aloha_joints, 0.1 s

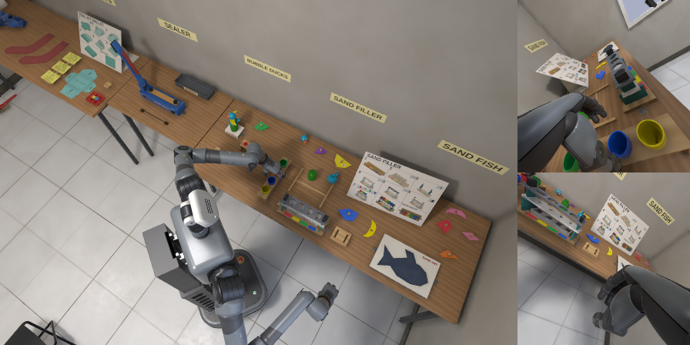R joints -23 52 2 126 52 -56 -3, 434 -357 151, -1 0 -100, 92 39 -1, 22, tips 17 27 123, 25 66 125, 6 66 125, -13 40 67. L joints -3 63 -18 115 68 -49 -17, 487 300 127, -1 -2 -100, -74 67 -1, 70, tips 16 -3 123, 27 -90 125, 6 -90 124, -13 -40 66. Torso joints 758. Base. Camera 140 -463 1798, 15 44 -89, 91 -41 -5
[-0.051, 1.096, -0.307, 2.009, 1.184, -0.850, -0.297, 0.73, 0.016, -0.003, 0.123, 0.027, -0.090, 0.125, 0.006, -0.090, 0.124, -0.013, -0.040, 0.066, -0.409, 0.915, 0.038, 2.200, 0.902, -0.970, -0.058, 0.23, 0.017, 0.027, 0.123, 0.025, 0.066, 0.125, 0.006, 0.066, 0.125, -0.013, 0.040, 0.067, 0.758, 0.000, 0.000, 0.000]

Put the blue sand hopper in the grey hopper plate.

[-0.071, 1.093, -0.312, 2.011, 1.169, -0.834, -0.301, 0.62, 0.016, -0.010, 0.123, 0.027, -0.085, 0.125, 0.006, -0.085, 0.124, -0.013, -0.041, 0.066, -0.410, 0.915, 0.038, 2.201, 0.901, -0.970, -0.058, 0.23, 0.017, 0.027, 0.123, 0.025, 0.066, 0.125, 0.006, 0.066, 0.125, -0.013, 0.040, 0.067, 0.758, 0.000, 0.000, 0.000]
